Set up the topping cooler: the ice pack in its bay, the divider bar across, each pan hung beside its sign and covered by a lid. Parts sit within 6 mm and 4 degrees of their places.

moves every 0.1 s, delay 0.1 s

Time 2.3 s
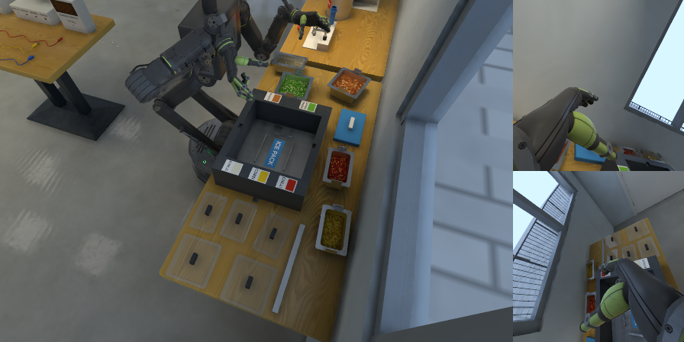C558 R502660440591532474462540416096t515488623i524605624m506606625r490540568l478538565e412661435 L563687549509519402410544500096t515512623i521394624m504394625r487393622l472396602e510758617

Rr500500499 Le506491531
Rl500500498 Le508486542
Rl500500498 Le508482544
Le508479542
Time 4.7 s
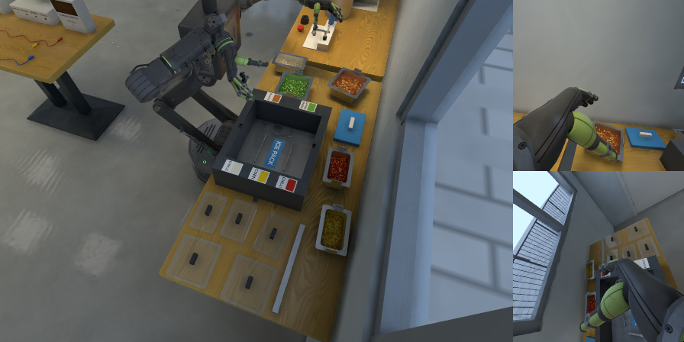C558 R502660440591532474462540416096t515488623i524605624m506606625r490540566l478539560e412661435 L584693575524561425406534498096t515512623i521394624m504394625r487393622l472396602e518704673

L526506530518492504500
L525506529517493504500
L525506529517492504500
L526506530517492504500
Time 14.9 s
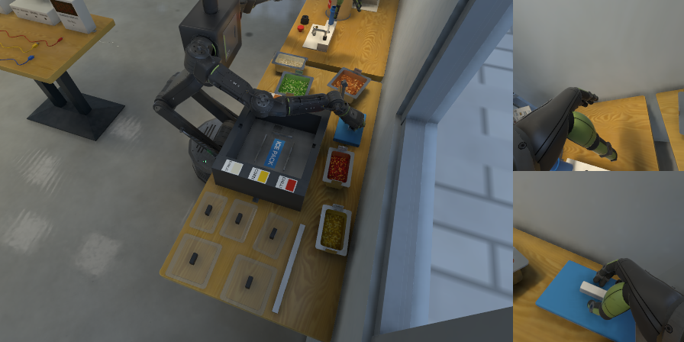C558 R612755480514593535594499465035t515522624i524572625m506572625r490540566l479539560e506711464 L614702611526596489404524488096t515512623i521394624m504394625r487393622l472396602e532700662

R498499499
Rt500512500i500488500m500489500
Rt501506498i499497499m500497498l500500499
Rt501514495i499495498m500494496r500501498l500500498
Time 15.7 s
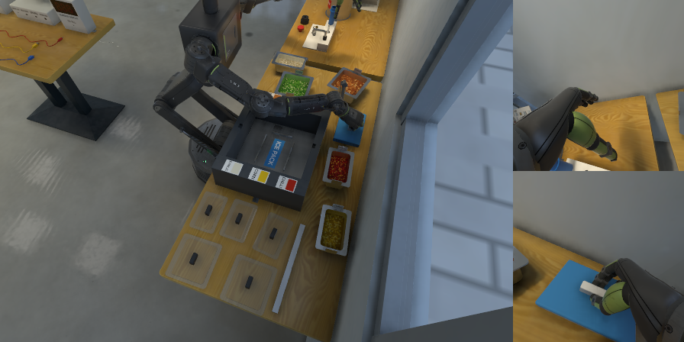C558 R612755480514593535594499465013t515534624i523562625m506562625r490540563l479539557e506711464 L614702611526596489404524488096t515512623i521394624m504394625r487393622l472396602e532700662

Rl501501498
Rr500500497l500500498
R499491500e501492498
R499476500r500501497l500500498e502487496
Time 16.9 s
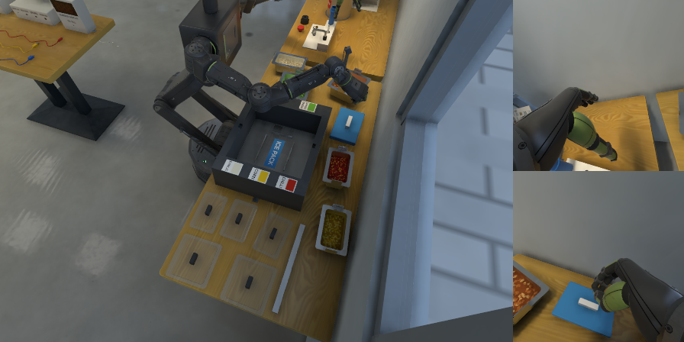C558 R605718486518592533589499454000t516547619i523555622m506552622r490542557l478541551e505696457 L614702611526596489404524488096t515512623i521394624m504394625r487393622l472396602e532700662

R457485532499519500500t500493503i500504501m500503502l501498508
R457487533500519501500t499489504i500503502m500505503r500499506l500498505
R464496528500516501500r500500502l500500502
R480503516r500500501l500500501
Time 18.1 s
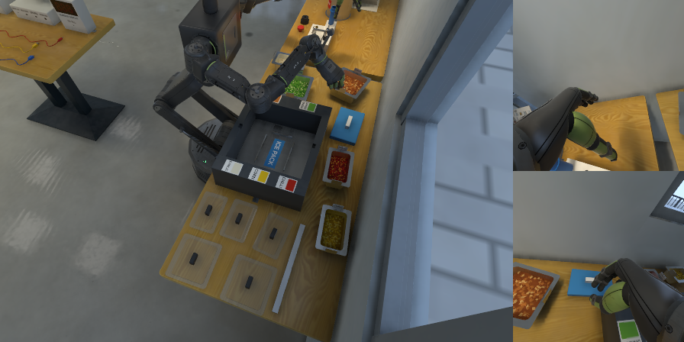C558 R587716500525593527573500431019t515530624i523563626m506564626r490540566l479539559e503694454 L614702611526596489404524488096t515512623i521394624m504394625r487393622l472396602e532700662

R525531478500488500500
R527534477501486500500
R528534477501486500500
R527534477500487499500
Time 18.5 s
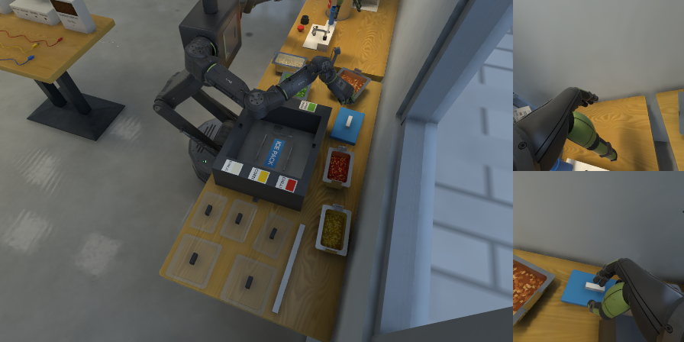C558 R598730491519593532584501446035t515522624i523571626m506572626r490540566l479539559e501701453 L614702611526596489404524488096t515512623i521394624m504394625r487393622l472396602e532700662

R526533479500487499500
R519532484500490499500
R511529490500494499500
R504519496
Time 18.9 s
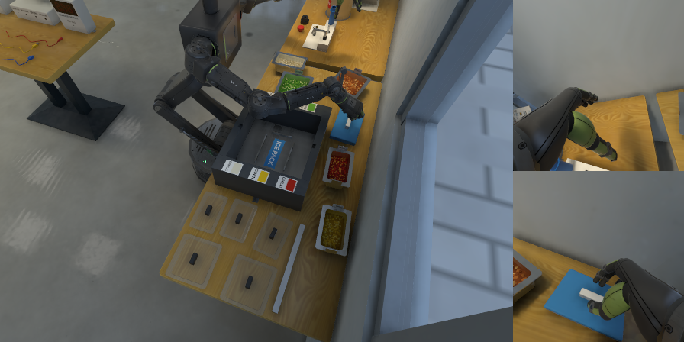C558 R608744483515593534592500460035t515521624i523571626m506572626r490540566l479539559e504706458 L614702611526596489404524488096t515512623i521394624m504394625r487393622l472396602e532700662

R500507498
R499500500500500500500
R499499500
hold
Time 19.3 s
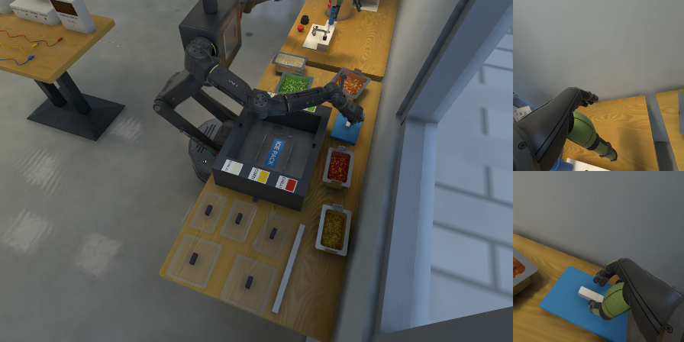C558 R609748483514593534592500461035t515521624i523571626m506572626r490540566l479539559e504708459 L614702611526596489404524488096t515512623i521394624m504394625r487393622l472396602e532700662

hold
R499506499e499499500
R498514500500501499500
R498517499
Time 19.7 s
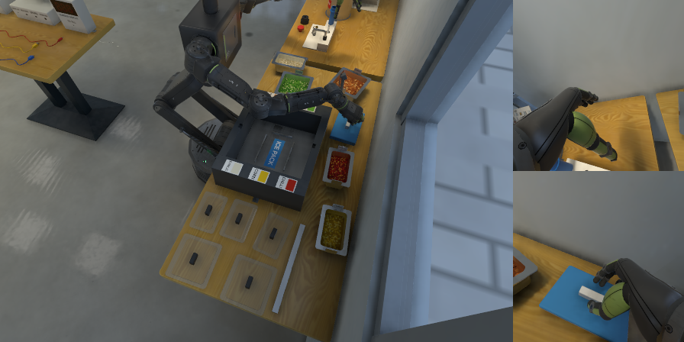C558 R609750483515593534592500461035t515521624i523571626m506572626r490540566l479539559e504708460 L614702611526596489404524488096t515512623i521394624m504394625r487393622l472396602e532700662

R498515500501501499500
R499509500
R499504500500501500500
hold
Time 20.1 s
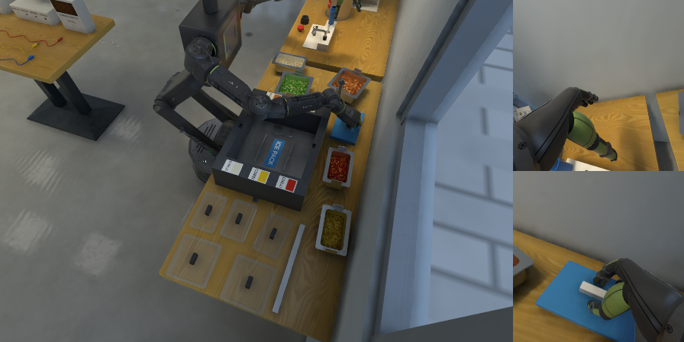C558 R609755483516592535592499460035t515521624i523571626m506572626r490540566l479539559e504711460 L614702611525596489404524488096t515512623i521394624m504394625r487393622l472396602e532700662

hold
hold
Rt500512500i500487500m500488500
hold
Rt500512500i500492499m500488499
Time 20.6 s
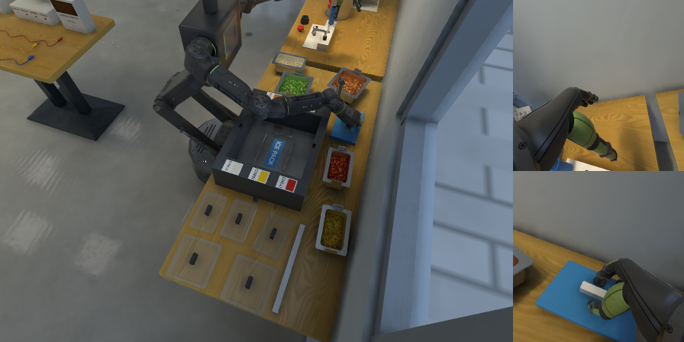C558 R609755483516593534591499459032t515523624i523570626m506570626r490540566l479539559e504711460 L614702611526596489404524488096t515512623i521394624m504394625r487393622l472396602e532700662

Rt500504500i500496499m500495499
Rt500504498i500494498
Rt501515495i499489497m500493497r500500498l500500498
Rt503524490i498485495m500488494r500500497l501500497
Rt503526490
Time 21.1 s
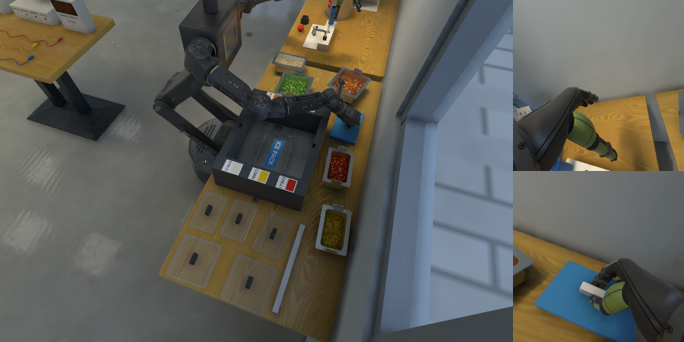C558 R609755483516593534591500459014t515531624i524560626m506561626r490540565l479539559e504711460 L614702611526596489404524488096t515512623i521394624m504394625r487393622l472396602e532700662

Ri497485495m499488495r500500497l501501497
Rr500500497
Rt503523491i497486495m499489495l500500498
Rt502521492i497488495m499490495r500500497l500500498
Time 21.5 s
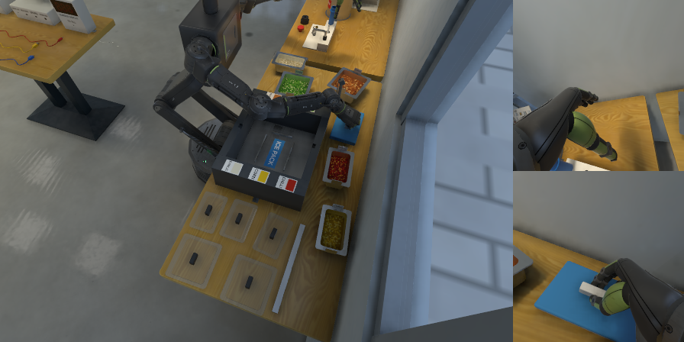C558 R609755483516593534591499459012t515532624i525559626m506560625r490540561l479540555e504711460 L614702611526596489404524488096t515512623i521394624m504394625r487393622l472396602e532700662

Rt502519493i497489496m499492496l500500498
R499490499t502516495i498490497m499493497r500501497l500501498
R499476499i498491497l500501498
R500458499t503517495i498490497
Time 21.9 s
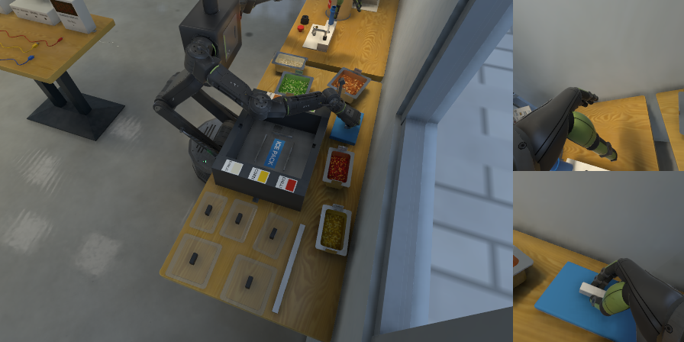C558 R609754483515593534591500459013t514532624i524559626m506560625r490541558l479541553e504711460 L614702611525596489404524488096t515512623i521394624m504394625r487393622l472396602e532700662

R499445500t503516495r499501498
R499440500i499491497m500493497l500501499
R499440499
R495442501500502500500t503515496m500494497r500502499e505471499
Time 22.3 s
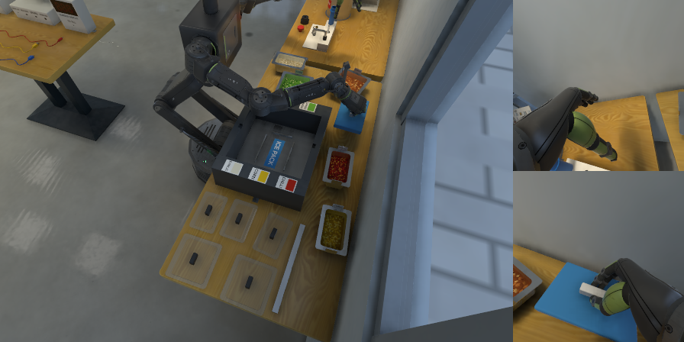C558 R609732483516593534591499459013t514531624i524559626m506560626r490542556l478542551e505702458 L614702611526596489404524488096t515512623i521394624m504394625r487393622l472396602e532700662

R489446507500505500500t503514496i498492497e500473496
R478459515500510500500r500501500e496481492
R466479524500515500500e492493489
R459496530500518500500e491503490
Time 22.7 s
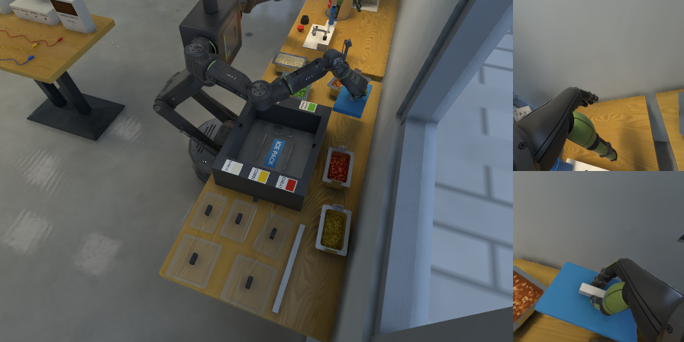C558 R603713488519593532587500450013t514531624i524559626m507560625r490543556l478542551e505692456 L614702611525596489404524488096t515512623i521394624m504394625r487393622l472396602e532700662

R458505531500519499500t504515495e496506496
R462507528500517500500e501503501
R468507524500514500500t504516495
R478503517500510500500i499491497m499493497
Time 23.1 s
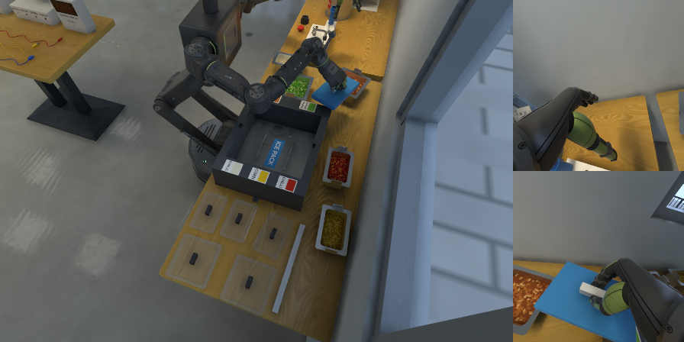C558 R587716500527592526571499429013t515531624i524559626m507560625r490543556l478542551e502693453 L614702611525596489404524488096t515512623i521394624m504394625r487393622l472396602e532700662

R489500507t504518494i498490496
Rm499492496
hold
Rt504519494i499489497
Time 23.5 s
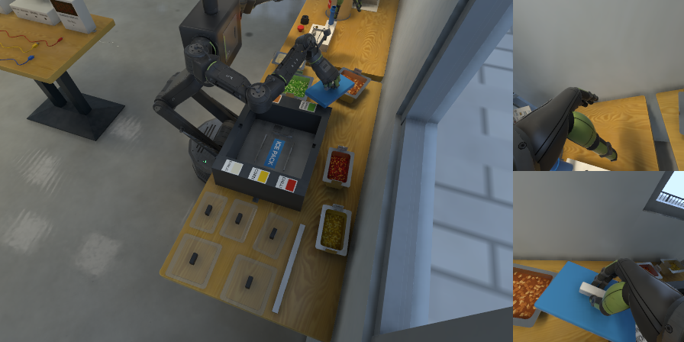C558 R583717503529592525566499425013t515532624i523559626m506560625r490543556l478542551e503694454 L614702611525596489404524488096t515512623i521394624m504394625r487393622l472396602e532700662

Rt503521493i499488496m500492496 B499498501
Rt503521492i498488496 B497494503
Rt503520493 B494487506
Rt503519493 B491480510
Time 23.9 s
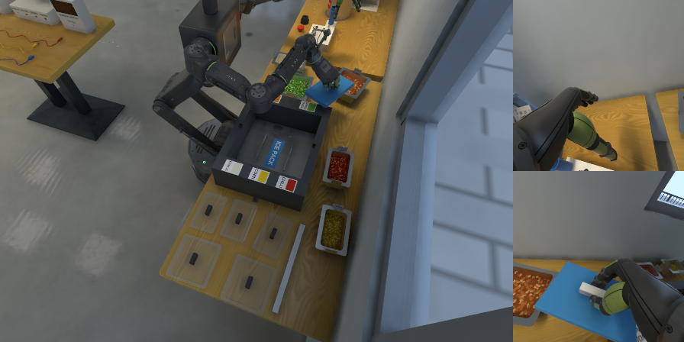C558 R582718503528593525567499426013t515532624i524559626m506560625r490543556l478542551e503694454 L613702611525596489404524487096t515512623i521394624m504394625r487393622l472396602e531700661

B488473514
Rt503518494i498489496m500492497 B485467517
B483461519
Rt504518494 B481456522
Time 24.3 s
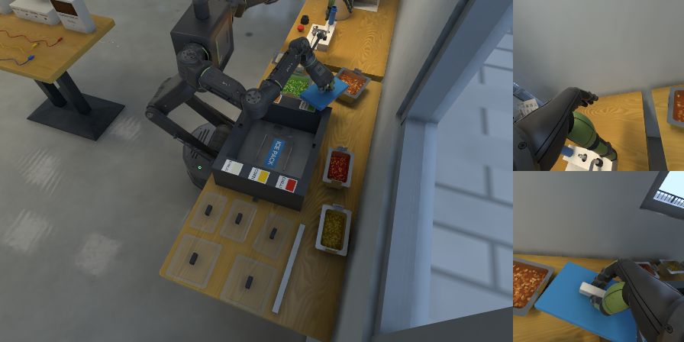C558 R575717498527593526570500429013t515532624i523559626m506560625r490543556l478542551e499694447 L601702608526596490404524483096t515512623i521394624m504394625r487393622l472396602e519700656

Rt504517494 B479451525
B476446527
Rt503516495i499490497m499493497 B475442529
B474439530
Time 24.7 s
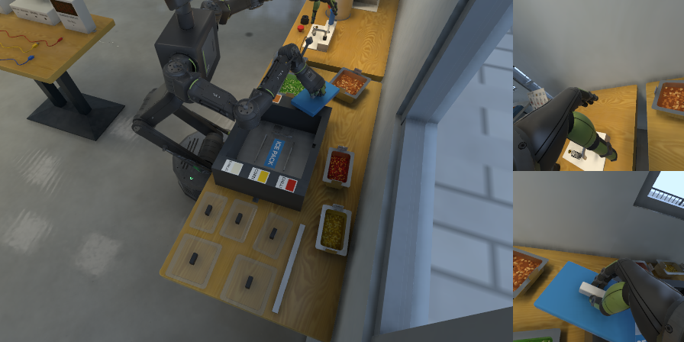C558 R564718490525593528575500434013t516532624i523559626m507560625r490543556l478542551e492694433 L581702601527596492406524476096t515512623i521394624m504394625r487393622l472396602e497700643

B473436532
B472434533
Rt503516495i498491497m500494497 B472434533
Rt503515495 B471432533
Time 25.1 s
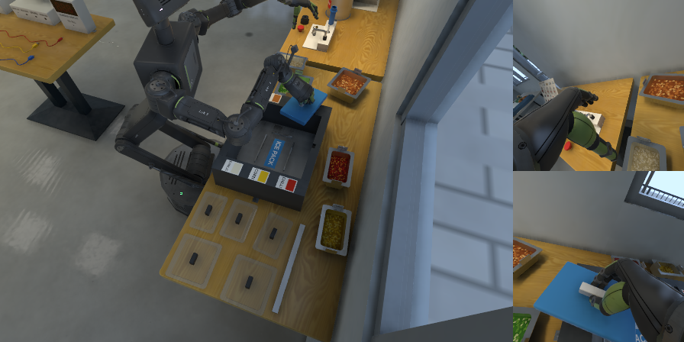C558 R551717478522593530581499442013t515531624i524559626m506560626r490543556l478542551e485694416 L557702591527596495409524467096t515512623i521394624m504394625r487393622l472396602e470700625

B471434532
Rt503514496 B472435533
Rt503515495 B473437532
Rt503516495 B474440530
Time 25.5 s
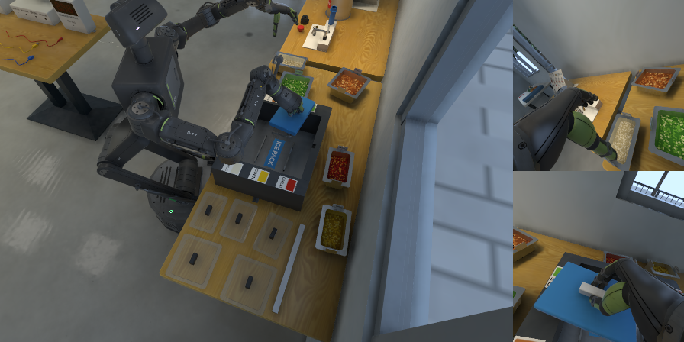C558 R538717465519592533587499450013t515531624i524559626m507560625r490543556l478542551e478694396 L533702577528596498413524458096t515512623i521394624m504394625r487393622l472396602e443700603

B475442528
B478447526
B479452524
B481457522
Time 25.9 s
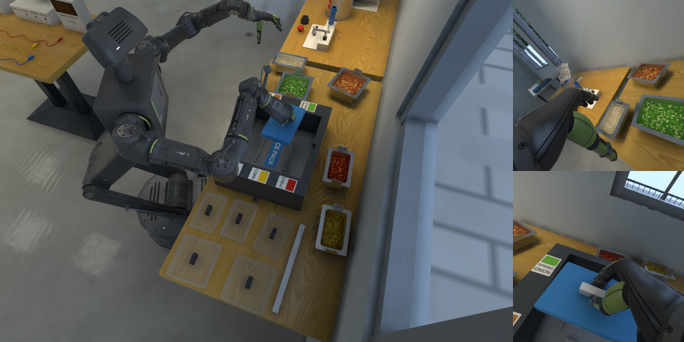C558 R528717453517593534590499457013t515531624i524559626m507560625r490543556l478542551e475694379 L514702564528596500416524451096t515512623i521394624m504394625r487393622l472396602e422700581

B483463519
R499497501 B486468516
B489474513
B492481509
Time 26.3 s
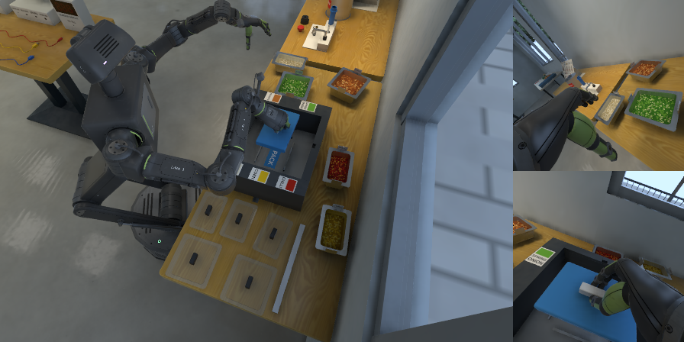C558 R523717444515593535593499462013t515531624i524559626m507560625r490543556l478542551e473694367 L503702555528596502419524446096t515512623i521394624m504394625r487393622l472396602e408700566

B494488506
hold
hold
hold
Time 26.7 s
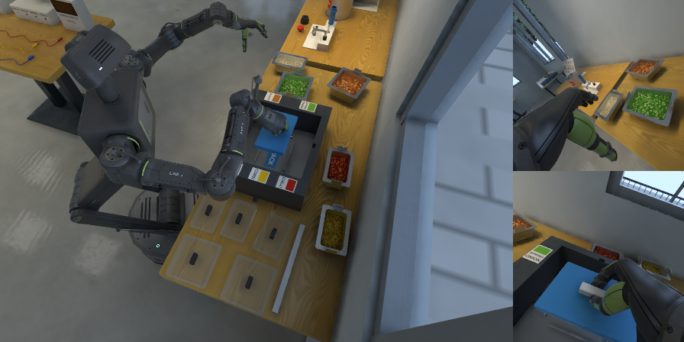C558 R521717442514592535593500464013t515531624i524559626m507560625r490543556l478542551e473694363 L500702552528596502420524445096t515512623i521394624m504394625r487393622l472396602e404700560

hold
hold
hold
R498508498
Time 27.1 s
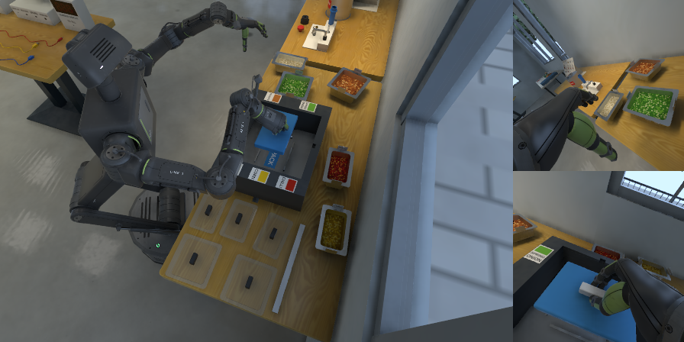C558 R521717443514593535593499464013t515531624i524559626m507560625r490543556l478542551e473694363 L500702553528596502420524445096t515512623i521394624m504394625r487393622l472396602e404700561

R499520500
R499531500500499501500
R499535500500499501500
R498539499
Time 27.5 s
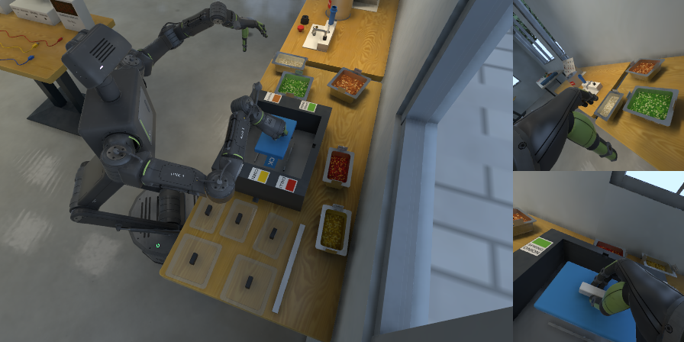C558 R521728443513593535593500464013t515531624i524559626m507560625r490543556l478542551e472699362 L500702553528596502420524445096t515512623i521394624m504394625r487393622l472396602e404700561

R498538499500500501500e497517501
R498533499e497513500
R499525499
R499515499500499500500
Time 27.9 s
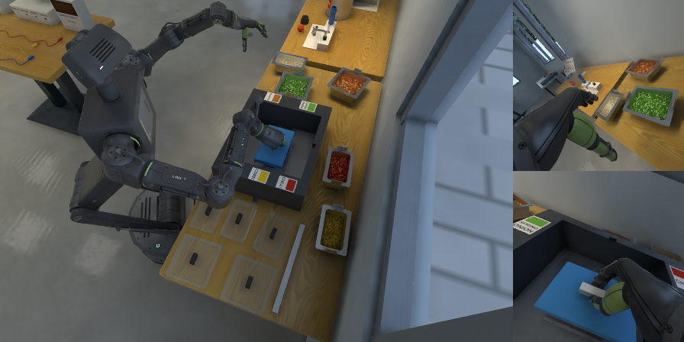C558 R521744443512593535593502465013t515531624i524559626m507560625r490543556l478542551e471707362 L500702553528596502420524445096t515512623i521394624m504394625r487393622l472396602e404700561

R499505499
R499499499500500500500
R499497499
hold
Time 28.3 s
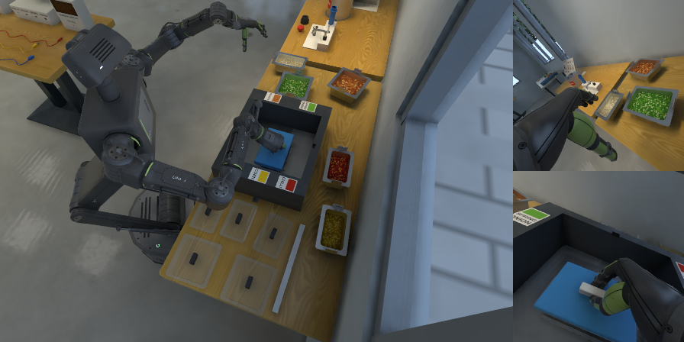C558 R521748443511593535594502465013t515531624i524559626m507560625r490543556l478542551e470709362 L500702553528596502420524445096t515512623i521394624m504394625r487393622l472396602e404700561

hold
hold
hold
R499503501501501499500
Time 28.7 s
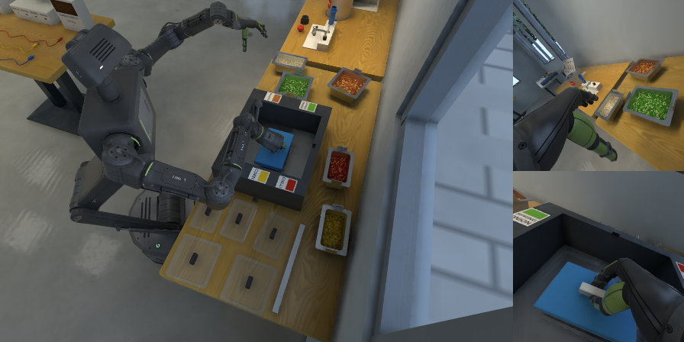C558 R521747443511593535594502465013t515531624i524559626m507560625r490543556l478542551e470709362 L500702553528596502420524445096t515512623i521394624m504394625r487393622l472396602e404700561

R500509503501501498500
R500512502501501498500
R499511500
R499506499
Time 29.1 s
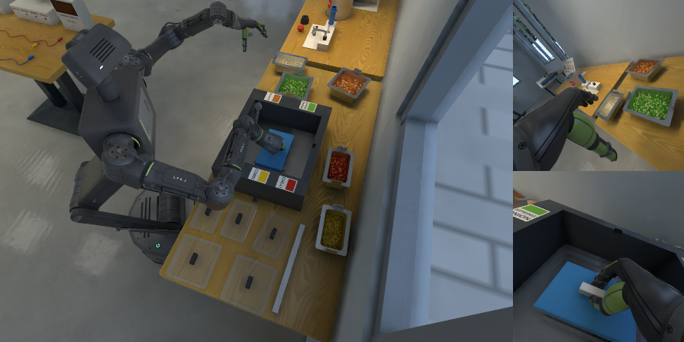C558 R522752444514592536593500464013t515531624i524559626m507560625r490543556l478542551e469711363 L500702553528596502420524445096t515512623i521394624m504394625r487393622l472396602e404700561

R499501499
R499498499
hold
hold
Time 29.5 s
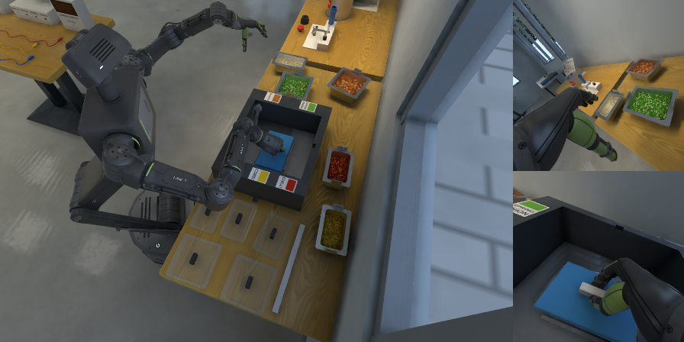C558 R522754444514592536593500464013t515531624i524559626m507560625r490543556l478542551e469713363 L500702553528596502420524445096t515512623i521394624m504394625r487393622l472396602e404700561

hold
R499498499t502508498i499495499m499497499
Rt499500500i500499500m500499500
Rt500498500i500502500m500502500
Rt500496500i500504500m501504500
Rt501492499i500512499m500509499r500499502l500499501
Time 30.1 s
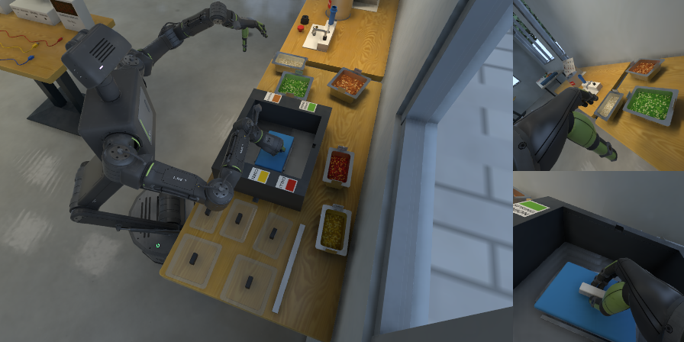C558 R522754445514592536593500464016t515529625i524560627m507561626r490543556l478542551e469713363 L500702553528596502420524445096t515512623i521394624m504394625r487393622l472396602e404700561

Rt500493500i500510499r500497503l500500503
Rt500498500i500506499r500499505l500499503
Ri500500499m500501500r500499504l501498506
R499496499
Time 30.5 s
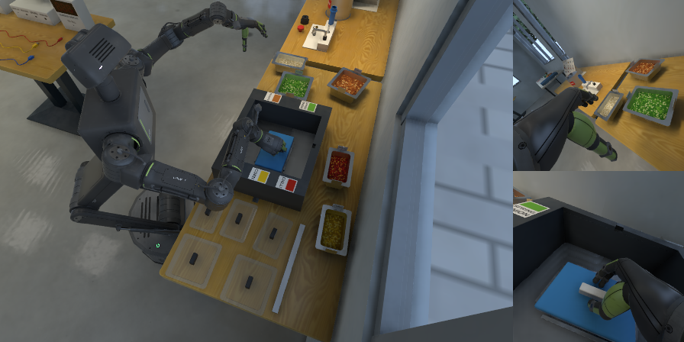C558 R522754445514592536593500464032t515523624i524570626m507569625r490541559l478541553e469713363 L500702553528596502420524445096t515512623i521394624m504394625r487393622l472396602e404700561

R499488499i500499500r500500502l500500503
R500480499r500500502l500500502
R500475498r500500502e504486499
R499478499r500500502l501499502e504486500
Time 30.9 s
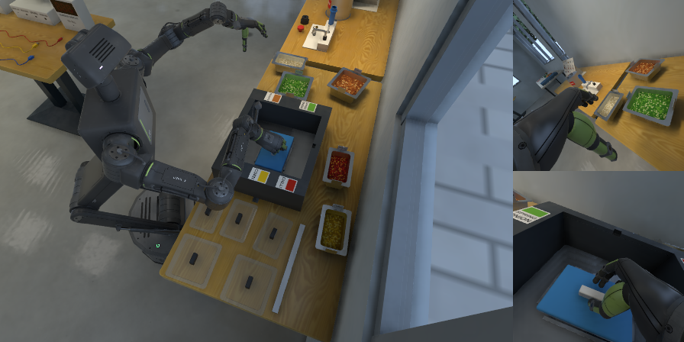C558 R522749445514592536593500464029t515525624i524569625m507569625r490541562l478540558e470711363 L500702553528596502420524445096t515512623i521394624m504394625r487393622l472396602e404700561

R499488499r500500502
Rr500500502
hold
hold
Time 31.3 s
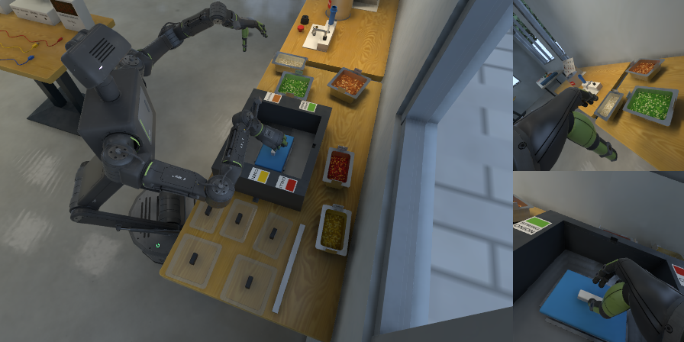C558 R522744444514592536593500464029t515525624i524569625m507569625r490541565l479539560e471707363 L500702553528596502420524445096t515512623i521394624m504394625r487393622l472396602e404700561

R499499499
R499496499t500497500i500503500m500503500
R499484499
R500469498
R500458490499500500500
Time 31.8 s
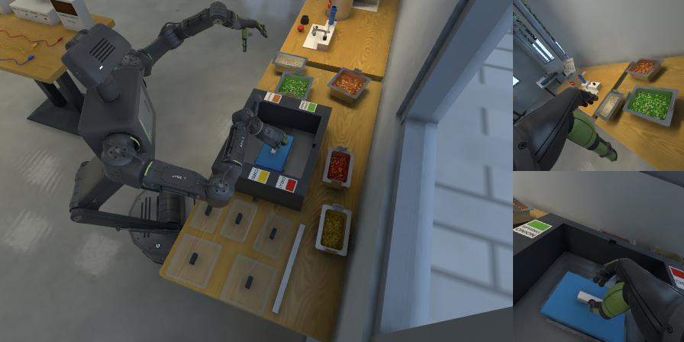C558 R522740444514592536593500464034t515522624i524572625m507571625r490541565l479539560e471706363 L500702553528596502420524445096t515512623i521394624m504394625r487393622l472396602e404700561

R501457479498500501500
R502470464497500501500e497481476
R504485451496500502500e491489464
R504497445496500502500e487494461
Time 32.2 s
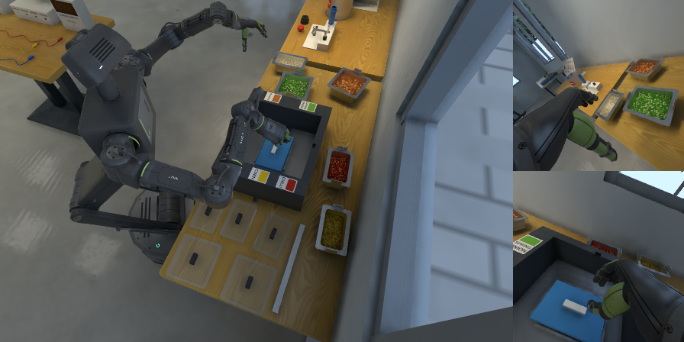C558 R522725433513594532593499464035t515522624i524572625m507572625r490541565l479539560e471698357 L500702553528596502420524445096t515512623i521394624m504394625r487393622l472396602e404700561

R504501445496500502500
R503502445495500502500
R503503445495500502500 L499499500
R504503445495500502500
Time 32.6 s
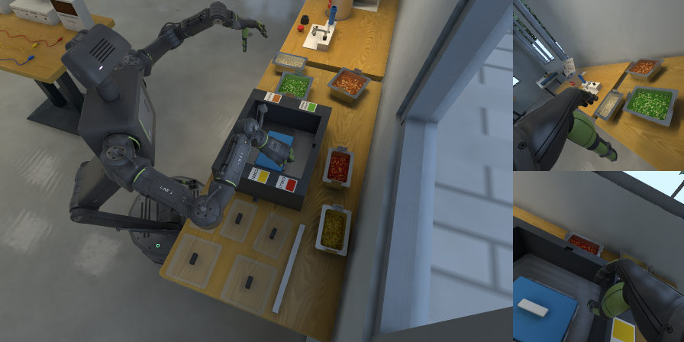C558 R524726409511596526593500464035t515522624i524572625m507572625r490541565l479539560e464697340 L500702553528596502420524445096t515512623i521394624m504394625r487393622l472396602e404700561

R504502445495500502500
R504502444496500502500e477494470
R503503444496500502500e477494473
R503502445495500502500e477496476
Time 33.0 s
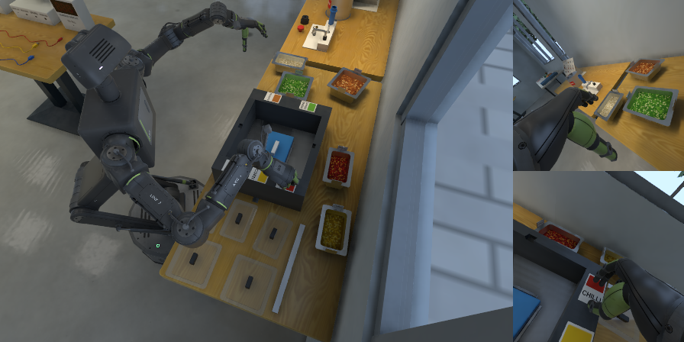C558 R526727385508598519593500464035t515522624i524572625m507572625r490541565l479539560e455696326 L500702553528596502420524445096t515512623i521394624m504394625r487393622l472396602e404700561

R503502445495500502500e478497479
R503503445495500502500e480496482
R503503445495500502500e481496484
R504501446496500502500
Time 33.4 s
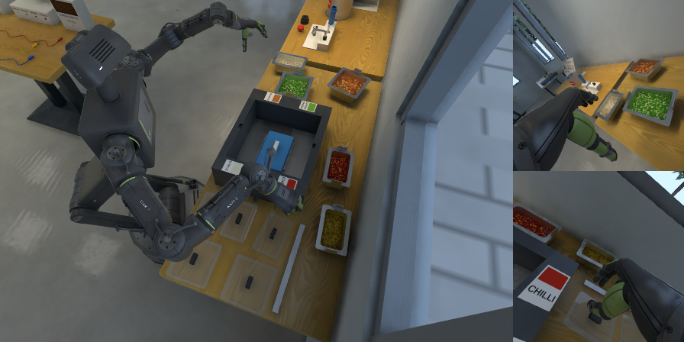C558 R527729362505599512593500464035t515522624i524572625m507572625r490541565l479539560e445694316 L500702553528596502420524445096t515512623i521394624m504394625r487393622l472396602e404701561

R503502446495500502500
R503503446495500502500
R503504446495500501500
R503511448496500501500
